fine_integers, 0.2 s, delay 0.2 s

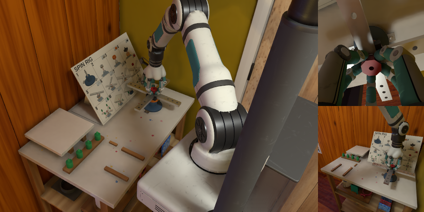R 564 -361 102, 0 0 -100, -89 -45 0, 28, tips 0 -22 146, 21 -6 146, 13 19 146, -12 17 146, -20 -6 146. Base. Camera -113 534 952, 44 -62 -65, -78 -62 7
56409,-36068,10213,-26712,16503,19,2779,0,-2168,14581,2119,-633,14611,1260,1896,14564,-1208,1747,14595,-2005,-635,14586,0,0,0

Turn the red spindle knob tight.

56457,-36070,10288,-17869,25815,34,1330,0,226,13178,-964,340,12433,-445,-1001,12365,503,-953,12490,809,538,12582,-13,-26,-3
